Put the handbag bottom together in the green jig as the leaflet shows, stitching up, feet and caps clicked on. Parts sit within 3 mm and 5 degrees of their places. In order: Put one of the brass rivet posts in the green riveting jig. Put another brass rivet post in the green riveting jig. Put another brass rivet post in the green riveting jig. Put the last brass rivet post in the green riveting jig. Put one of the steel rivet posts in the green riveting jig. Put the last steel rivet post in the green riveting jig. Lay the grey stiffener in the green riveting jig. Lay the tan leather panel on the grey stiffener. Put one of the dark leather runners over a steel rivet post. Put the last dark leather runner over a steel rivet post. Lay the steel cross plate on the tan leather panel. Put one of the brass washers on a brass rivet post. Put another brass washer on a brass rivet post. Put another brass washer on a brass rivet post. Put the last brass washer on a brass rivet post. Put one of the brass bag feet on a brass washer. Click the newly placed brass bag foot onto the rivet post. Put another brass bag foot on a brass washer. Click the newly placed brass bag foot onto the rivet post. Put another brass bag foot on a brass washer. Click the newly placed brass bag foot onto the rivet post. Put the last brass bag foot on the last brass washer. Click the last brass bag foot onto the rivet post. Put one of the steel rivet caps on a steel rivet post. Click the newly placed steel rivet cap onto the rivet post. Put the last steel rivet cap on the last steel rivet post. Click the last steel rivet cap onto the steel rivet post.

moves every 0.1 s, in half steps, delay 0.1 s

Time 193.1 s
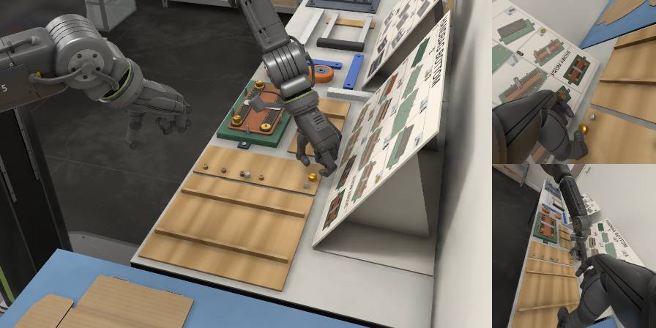C538 R468615415500600501580499559039t513504597i513574598m505537563r492534555l482533550e383577369 L530659452500600500434500575014t514480591i514442592m505464562r492467555l482467550e485592535

L496524503t500497499i500503499
L496528503i500502500
L496526503i500502499
L498518504i500501500
L496512503i500502499
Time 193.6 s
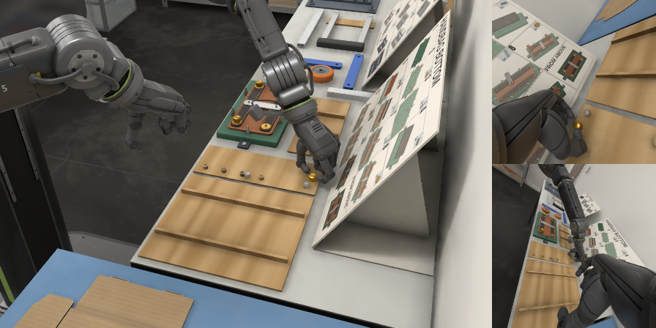C538 R468615414500600501580499559039t513504597i513574598m505537563r492534555l482533550e383577369 L529664452500600500434500575010t514477590i514444591m505464562r492467555l482467550e485594534

L498506504i500500501
hold
L499500502
Lt500498501i500503500
Lt500496501i500506500
hold
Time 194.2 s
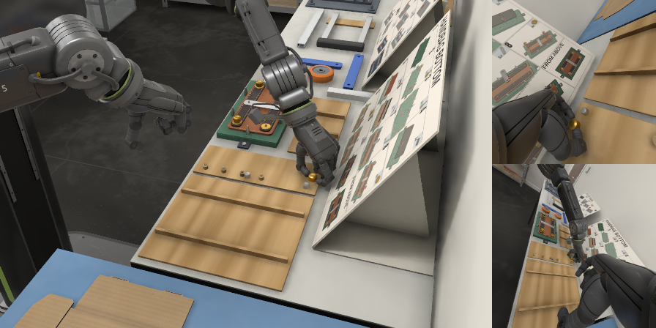C538 R468615415500600501580499559039t513504597i513574598m505537563r492534555l482533550e383577369 L529665452500600500434500575009t514476590i514445592m505464562r492467555l482467550e485595534

Lt500497500i501506500
Lt500501499i500502499
Lt501498498i501504498m500500499r500499499l500500499
Lt501495497i501506496m501500497r500500497l501500498
Li501505497
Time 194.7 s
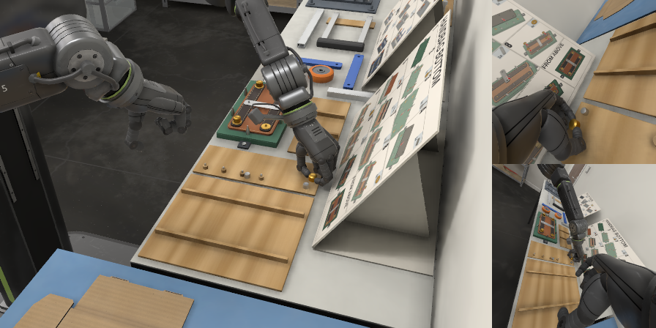C538 R468615415500600501580499559039t513504597i513574598m505537563r492534555l482533550e383578368 L529665452500600500434500575005t515474590i515450592m505464561r492466554l482467549e485595534

L498496504t500494498i501506498m500500497l501500498
L498482504500494500500t500495498i501505498m500500497r500500498l500500498
L497468505500486500500r500500498
L489458517500480500500m500500497r500500498l500500498e503466515
L480458532500478500500r500500498e503460531
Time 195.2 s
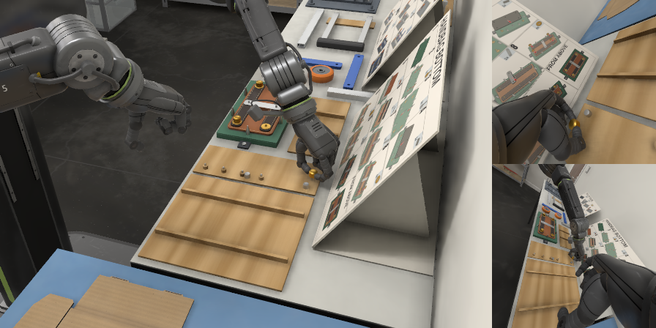C538 R468615415500600501580499559039t513504597i513574598m505537563r492534555l482533550e383577369 L529662452500600500430500572004t515474590i515450592m505464557r492467551l482467546e485594535

L472468551500478500500m500500497r500500498l500499498e504464548
L466482563500478500500t501494498i501506497r500499498e502474560
L463492573500478500500m500499498e501482562
L459498576499478502500l500499499
L459498576501478503500
